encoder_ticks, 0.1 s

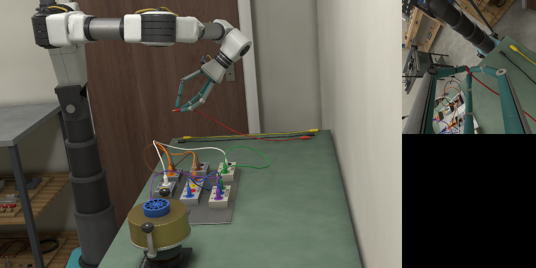R joints 88 28 -100 89 128 -105 59, 402 -115 161, -73 -5 -68, 68 5 -73, 11, tips 0 -15 199, 9 3 198, -9 5 198. Torso joints 460. Base. Camera 517 -1955 664, -3 95 -31, 99 0 -11
3054,2371,906,3066,3506,856,2717,11,0,-15,199,9,3,198,-9,5,198,460,0,0,2048

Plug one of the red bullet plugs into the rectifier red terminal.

3121,2498,885,3220,3425,887,2678,0,0,-15,199,1,2,195,0,4,196,457,0,0,2048
